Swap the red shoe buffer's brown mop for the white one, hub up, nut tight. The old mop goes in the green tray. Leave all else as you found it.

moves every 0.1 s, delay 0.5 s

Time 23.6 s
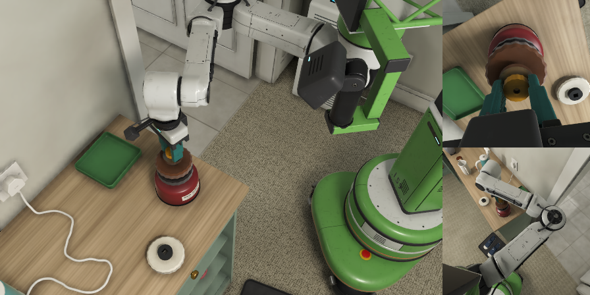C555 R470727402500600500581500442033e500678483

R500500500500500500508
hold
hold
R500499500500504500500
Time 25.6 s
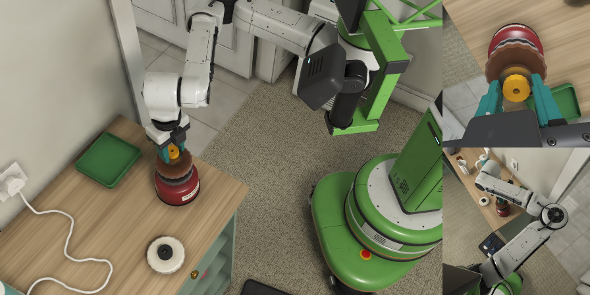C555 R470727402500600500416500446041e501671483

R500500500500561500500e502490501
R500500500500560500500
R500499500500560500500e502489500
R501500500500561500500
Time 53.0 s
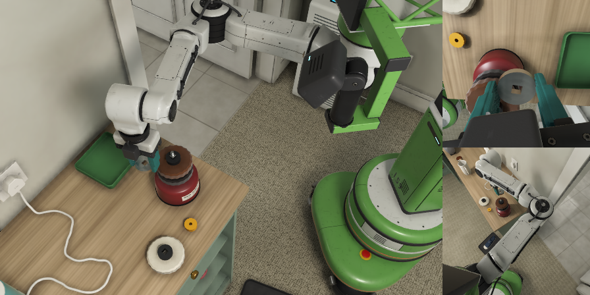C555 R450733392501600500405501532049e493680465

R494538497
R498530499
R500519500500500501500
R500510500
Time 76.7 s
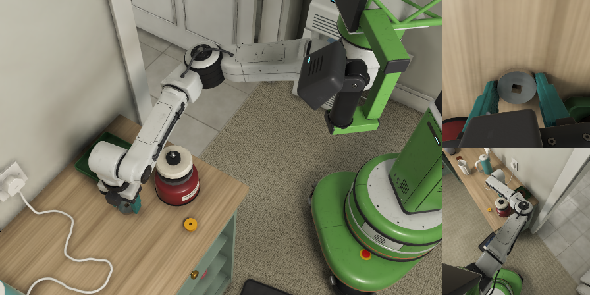C555 R436769386500600500405500532049e491699451

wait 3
R500493500
R500485500
R501475501
R503467501
R506459503e499477510
R510453505e500472514
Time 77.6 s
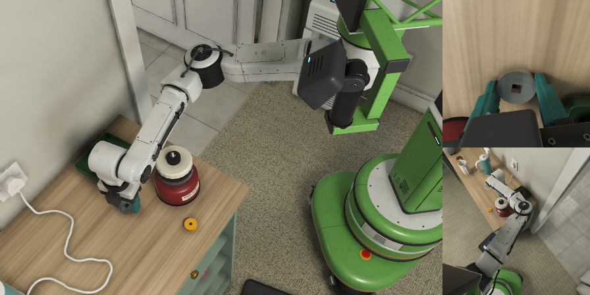C555 R436769386500600500405500532049e491698451

R515452507500500500500e501473516
R519454508e503476518
R524457511e505478522
R528460514e508479525
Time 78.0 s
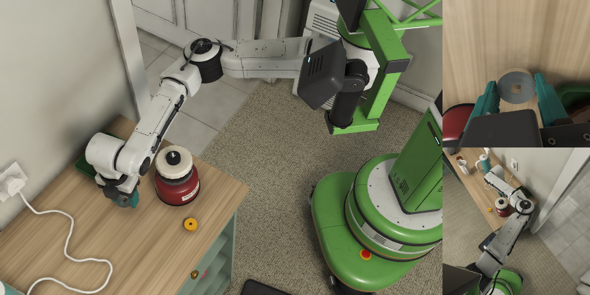C555 R437757386500600500405500532049e491691454

R533465515e510481527
R536469516
R538475518
R538482518
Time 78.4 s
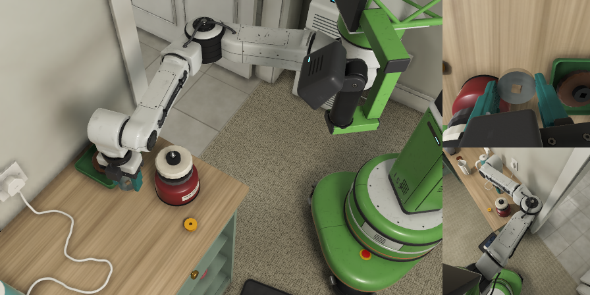C555 R444737389499600500405499532049e492681463

R532495515
R524504511e508500515
R513509506
R505509502
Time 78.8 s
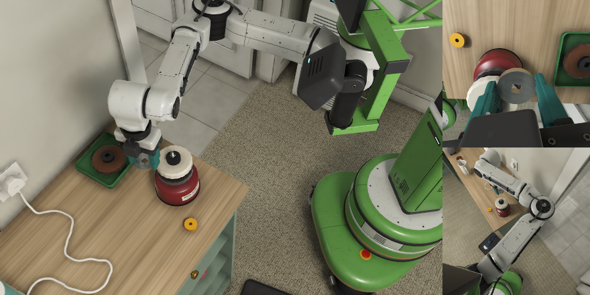C555 R458723396499600500405499532049e497674475

R501506500
hold
hold
R500500500
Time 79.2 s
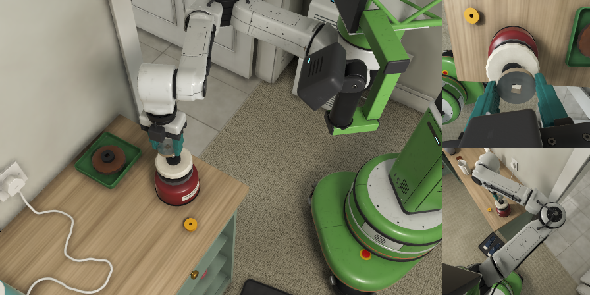C555 R470721402500600500405500532049e501673482

R500502500
R500503500
R500504500500499500500
R500505500
R500506500
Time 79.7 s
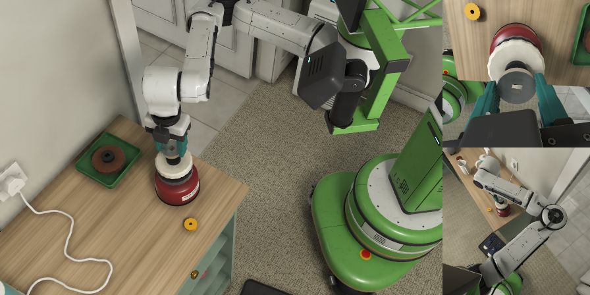C555 R470723402500600500405500532049e501675482

R500505500
R501505500
R501505500
R500506500
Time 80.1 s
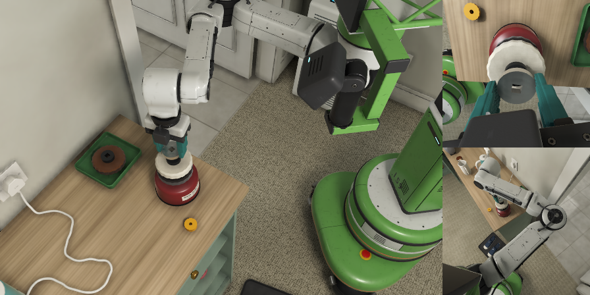C555 R470725402500600500405500531049e500676482

R500505500
R500505500
R500505500
R500505500
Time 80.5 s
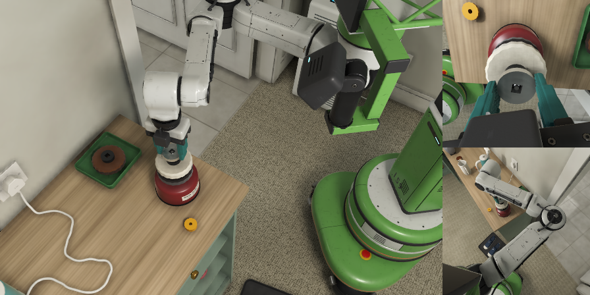C555 R470728402500600500405500531049e500678483

hold
hold
R500500500
hold
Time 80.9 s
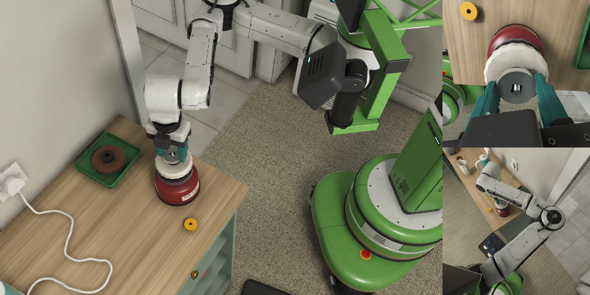C555 R470730402500600500405500531049e500679483

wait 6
R500500500500500500512
hold
hold
hold
hold
hold
R500499500
R500493500
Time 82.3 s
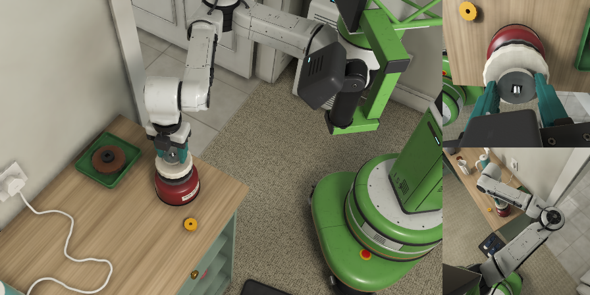C555 R470731402500600500405500531049e500679483

R501485499500500500486
R503480493
R506479485
R509491474
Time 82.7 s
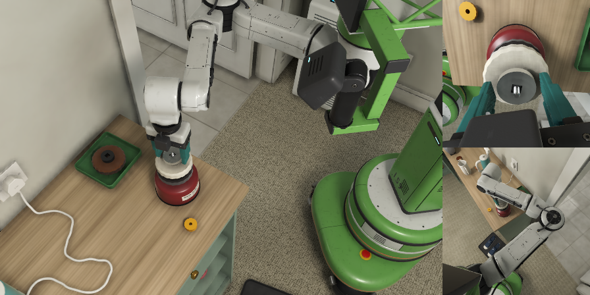C555 R470731402500600500405500531061e500679483

R512507464
R514520461e486506469
R513527463
R512532467
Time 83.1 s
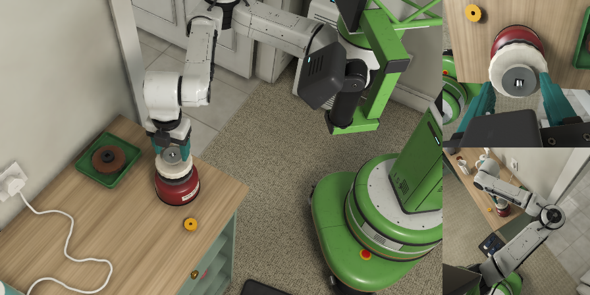C555 R471723399500600500405500531055e499675480

R510536471
R508539477
R506541482500501501500e497524484
R505538488e499520490
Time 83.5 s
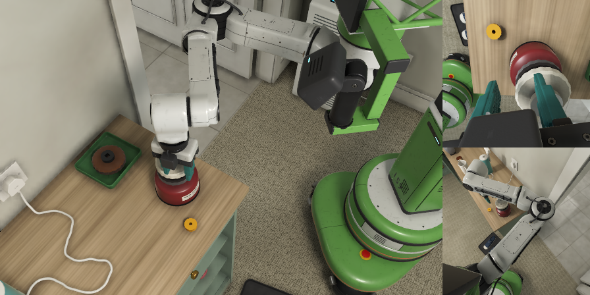C555 R477730384500600500405500531047e494678468

R503532493e500516493
R501523497
R500515499
R500508500
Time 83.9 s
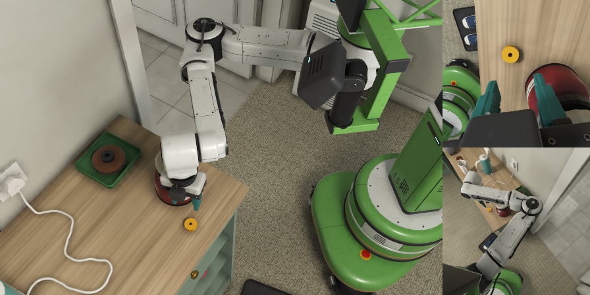C555 R480747373500600500405500532047e491688458

hold
hold
hold
hold
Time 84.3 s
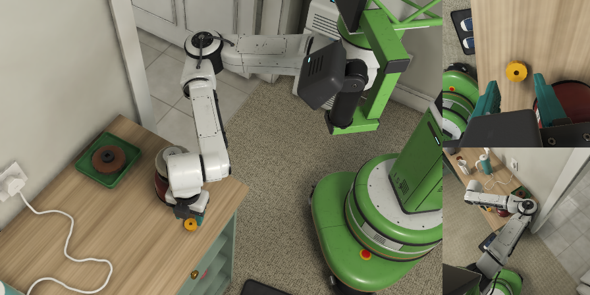C555 R481758371500600500405500532047e491694456

R500506501
R500514500
R500519500
R500519500
R501516500
R500510500
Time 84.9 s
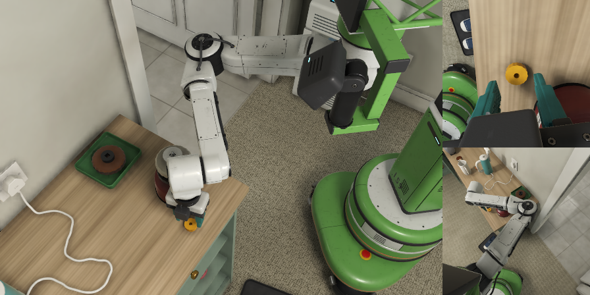C555 R481759371499600500405499532047e492695457

R500505500
hold
hold
R500499500500500500460
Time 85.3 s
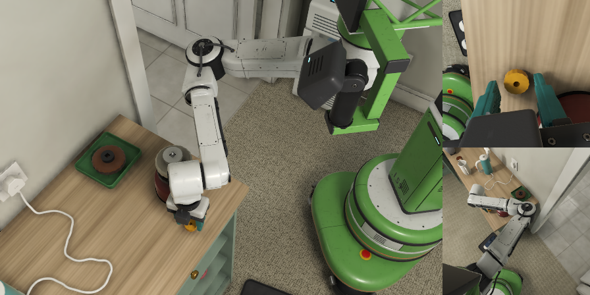C555 R481767371500600500405500532047e492700456

R500499500500500499460
R500500500500500500460
hold
R501500500500500500460
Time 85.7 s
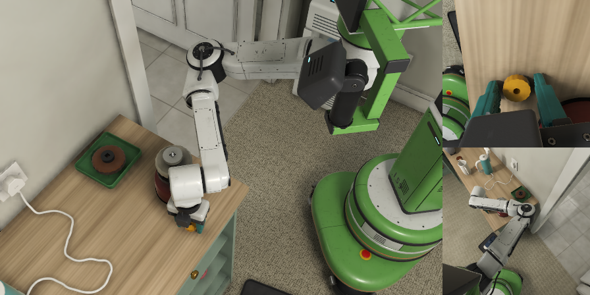C555 R481769371500600500405500532047e493700456

hold
hold
R500499500
hold
hold
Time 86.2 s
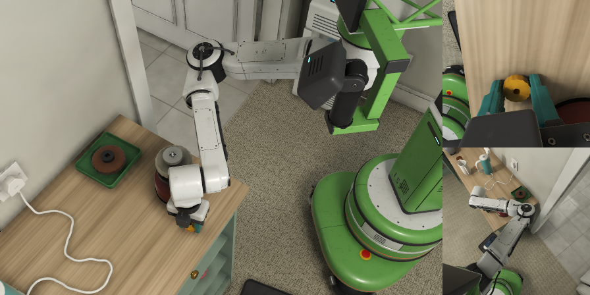C555 R481769371500600500405500532033e493701456

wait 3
R500495500
R500489500500497500500
R500481501500481500500e497483502
R500476501500464500500e496476501
R499469503500455500500e497473504
R499465504500453499500e498472505
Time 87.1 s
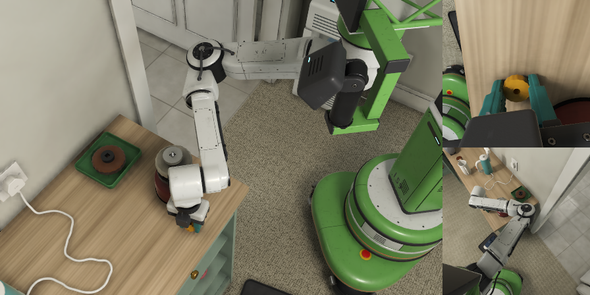C555 R481768371500600500405500532033e492700456

R498463507500453499500e499471506
R498464509500453500500e501475509
R497465511500453500500
R495466513500453500500
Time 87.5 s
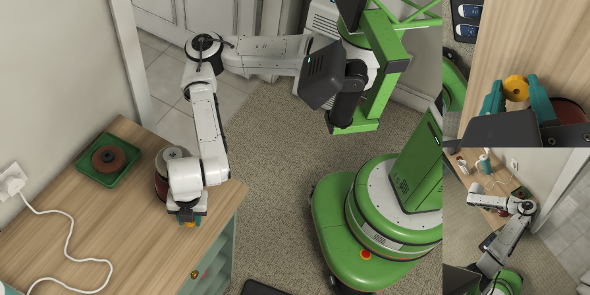C555 R481758372500600500401500488033e491691457

R494468516500453500500e505481515
R493468519500453500500e506481516
R493471522501453500500e507484517
R493473523501453500500e508488519
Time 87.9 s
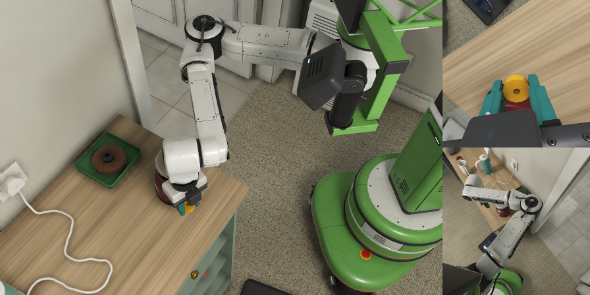C555 R480743375500600500432500427033e492680461

R492476526500453499500e509494521
R490479528500453499500e509497520
R490484530500453500500e510499521
R491489529500453500500e510503521
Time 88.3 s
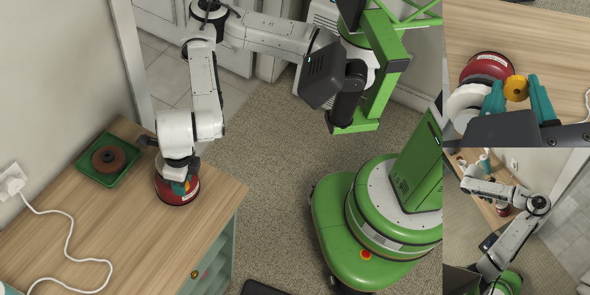C555 R477729383500600500494500400033e494673468

R493499523500454500500e508509517
R495508515501458500500e504511509
R498510507501474500500
R499507502500491500500
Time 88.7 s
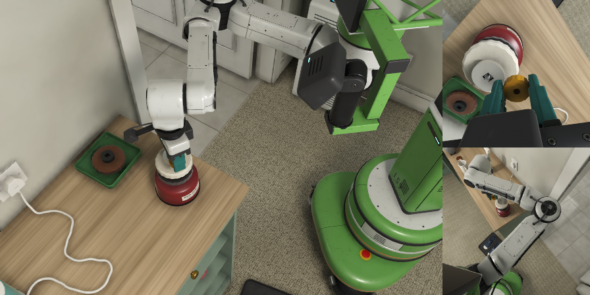C555 R473720395500600500560500420033e498671477

R500504500
hold
hold
hold
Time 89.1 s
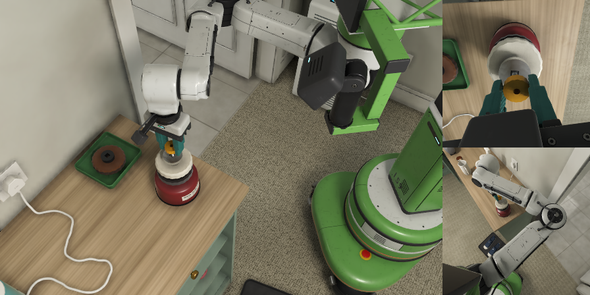C555 R470722402500600500593500464033e500675482

R500500500500498500500
R500502500500495500500
R500504500500495500500
R501505500500497500500
R501505500
R500506500
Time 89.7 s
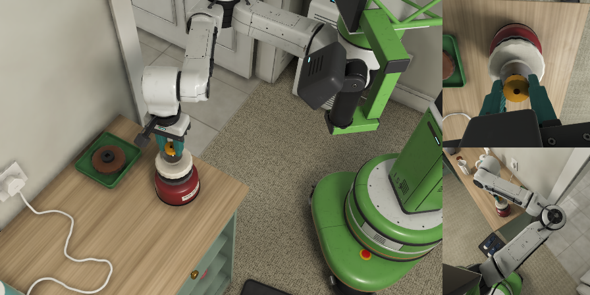C555 R470723402500600500594500465033e500676482

R500505500
R500503500
hold
hold
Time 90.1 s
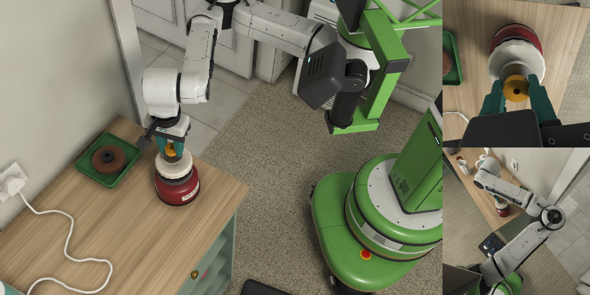C555 R470725402500600500596500471033e500678482

R500500500500525500500
R500500500500550500500e501496502
R500500500500559501500
R500500500500560501500e501492501
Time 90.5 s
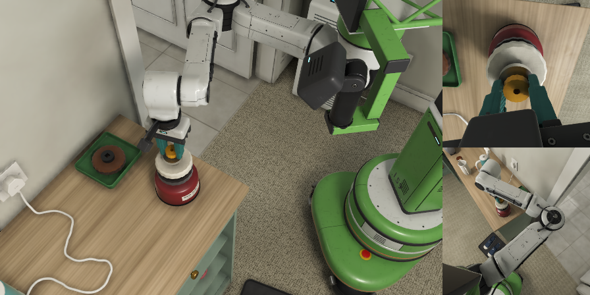C555 R470727402500600500596500471033e500679482

R500500500500560501500
R500500500500560500500e501494501
R500500500500560500500
R500500500501561500500e500492499
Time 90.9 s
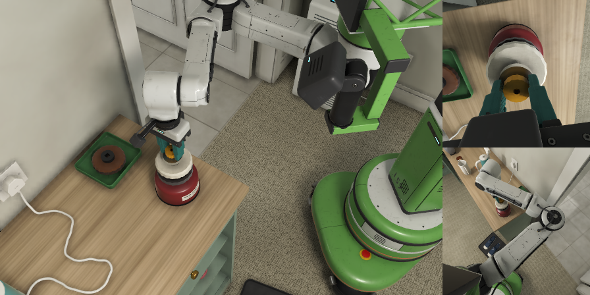C555 R470727402500600500572500431033e500678483

R500500500501561500500
R500500500500560500500e501493501
R500500500500560500500
R500500500501560500500e501490500
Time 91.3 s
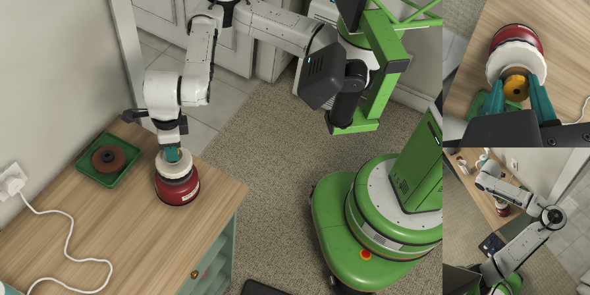C555 R470727402500600500492500400033e501675483

R501500500500560500500
R501500500500561500500
R501500500500561500500e501492500
R501500500500560500500
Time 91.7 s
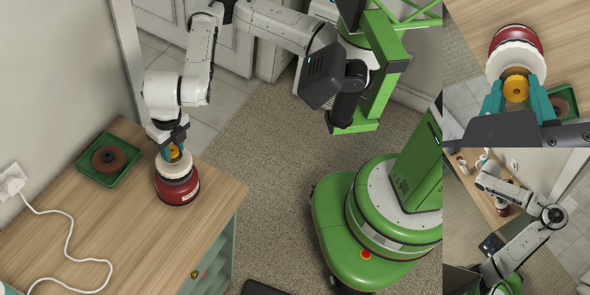C555 R470727402500600500417500444033e501672483

R501500500500560500500e501490499
R501500500500560500500
R501500500500560500500e502489500
R501500500500560500500
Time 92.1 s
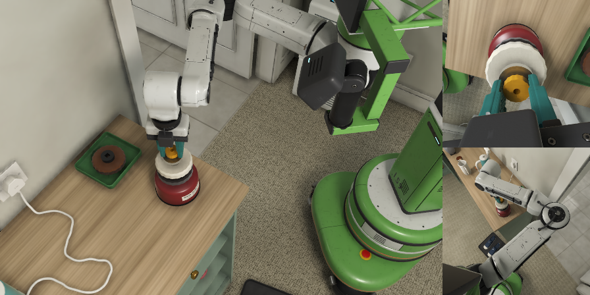C555 R470727402500600500404500529033e501669483

R501500500500561500500e502488499
R501500500500561500500
R501500500500560500500e502488498
R501500500500560500500
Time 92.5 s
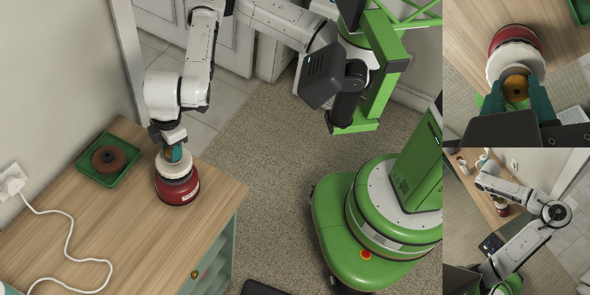C555 R470727402500600500462500593033e502665482

R501500500500560500500
R501500500500556500500e502487497
R501500500500536500500
hold
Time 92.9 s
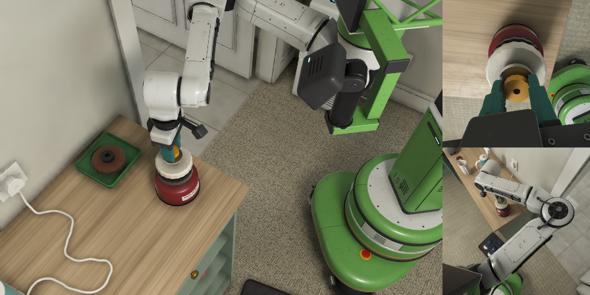C555 R470727402500600500549500587033e503660482

R501500500500502500500
hold
R501500500500500500510
R501500500500500500508
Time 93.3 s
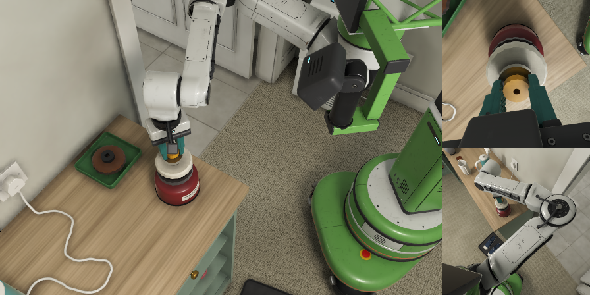C555 R470727402500600500597500524033e503655481

hold
hold
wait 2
R500500500500496500500
R500499500500475500500
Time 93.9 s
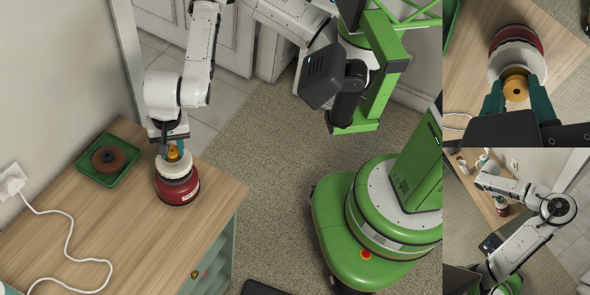C555 R470727402500600500598500518033e504655481

R500499500500453500500
R500500500500442500500e498511502
R500500500500440500500
R500499500500440500500e498510501
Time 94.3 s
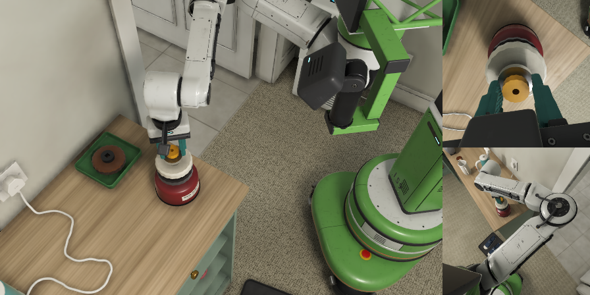C555 R470727402500600500598500519041e503656481

R500500500500440500500
R500499500500440500500e498509500
R500500500500440500500
R500500500500439500500e499508501
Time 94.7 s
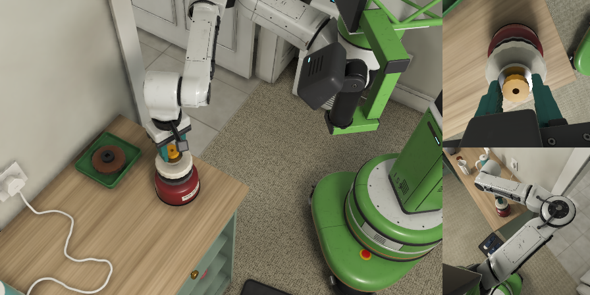C555 R470727402500600500564500577041e503660482

R500500500500439500500
R500499500501440500500
R500499500501440500500e498506498
R500500500500440500500
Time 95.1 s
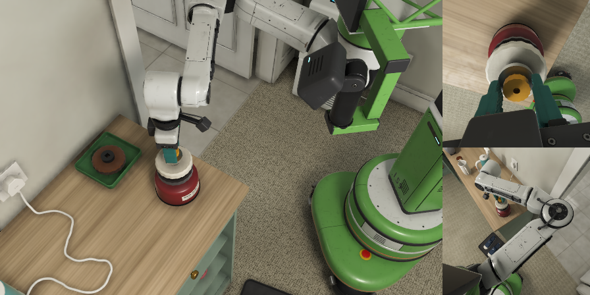C555 R470727402500600500481500598041e502665483

R501499500500440500500
R501500500500440500500e499508500
R500500500500440500500
R500500500500440500500e499505499
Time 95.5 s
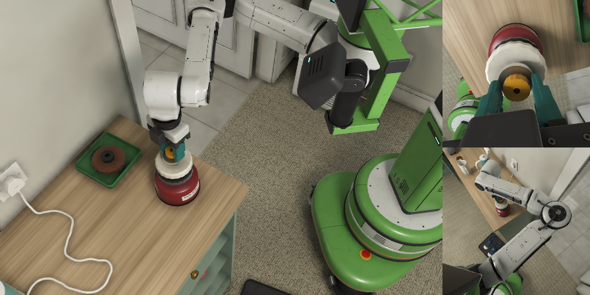C555 R470727402500600500412500547041e501669483

R500499500500440500500
R500499500500439500500e499506499
R500500500500439500500
R500500500500440500500e500505501
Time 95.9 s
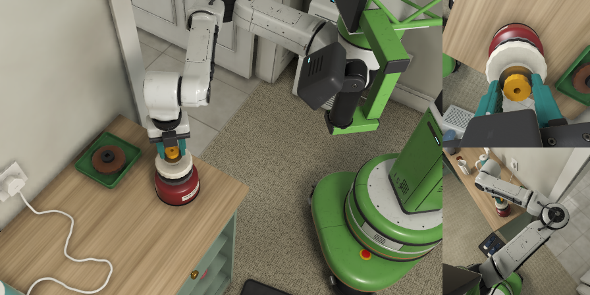C555 R470727402500600500408500461041e501673483

R501499500500444500460
R501500500500465500500
R500500500500487500500
hold
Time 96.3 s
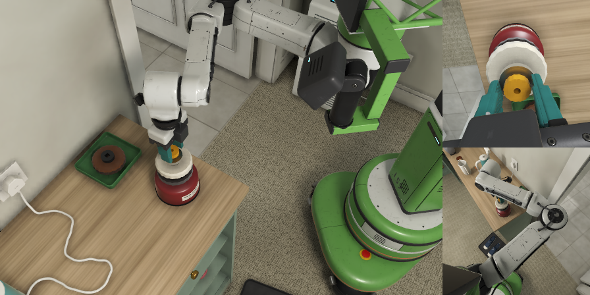C555 R470727402500600500473500404041e501675483

hold
hold
R500499500500504500500
R500499500500525500500e500494499
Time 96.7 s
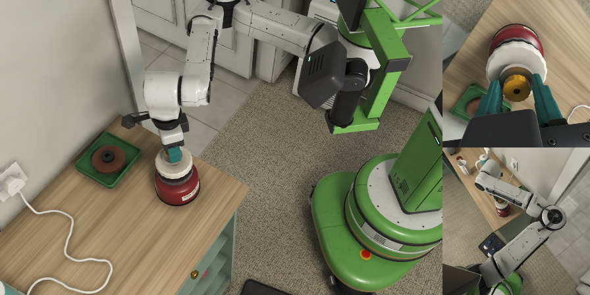C555 R470727402500600500535500406041e501677483

R500499500500548500500
R500499500500558500500
R500499500500560500500e501493501
R500499500500561500500
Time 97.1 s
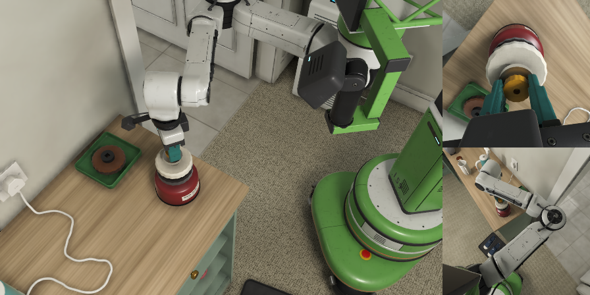C555 R470727402500600500536500407032e500677483

R500499500500561500500e501490500
R500499500500561500500
R500499501500561500500
R500499501501561500500e501491500
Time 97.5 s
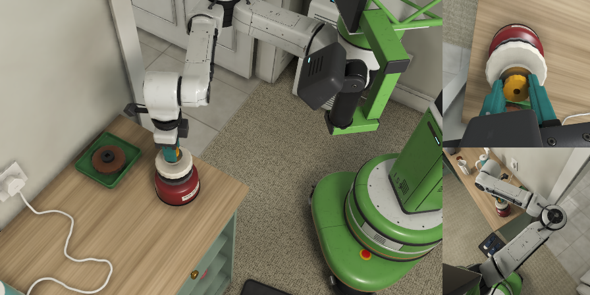C555 R470727402500600500469500405032e501674483

R501499501501561500500
R501499501500561500500
R501499501500561500500e501490499
R501499501501561500500
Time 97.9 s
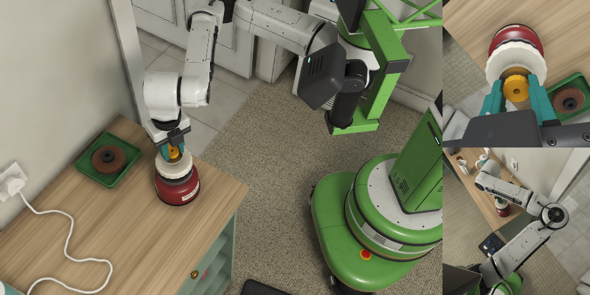C555 R470727402500600500406500465032e501672483

R501499501501560500500e501490499
R501499500500560500500e502489500
R501500500500561500500
R501500500501561500500e501489498
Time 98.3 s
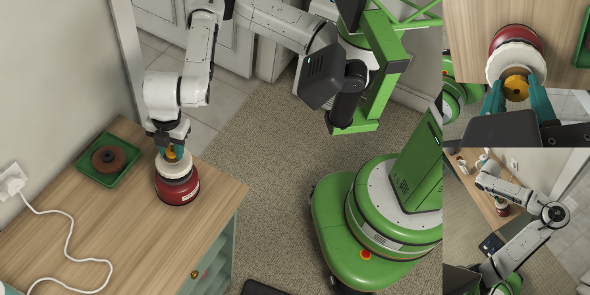C555 R470727402500600499414500552032e501668483

R501500500500561500500
R501500500500561500500e502487498
R501500500500561500500
R501500500500561500500e502487497
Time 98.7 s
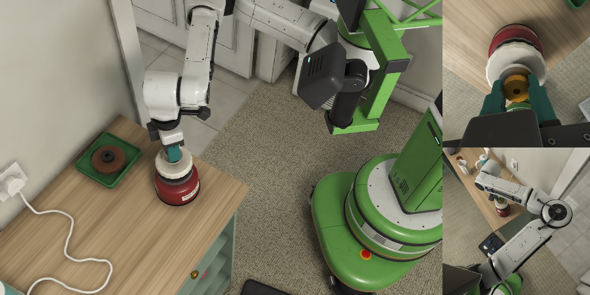C555 R470727402500600499487501599032e502664482

R501500500500556500500
R501500500500536500500
hold
hold
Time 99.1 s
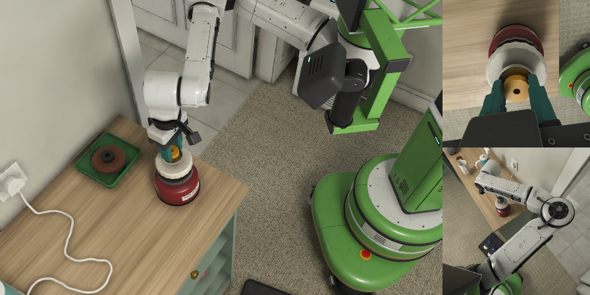C555 R470727402500600500570500572032e503659482

hold
R501499499500500500510
R501499499500500500509
hold
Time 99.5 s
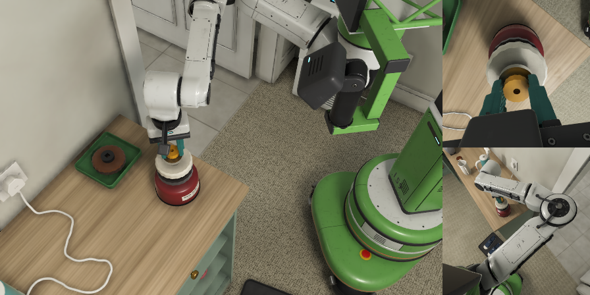C555 R470727402500600500599500515032e503656481

hold
hold
R500500501
R500500501500486500500
R500500500500462500500e499506501
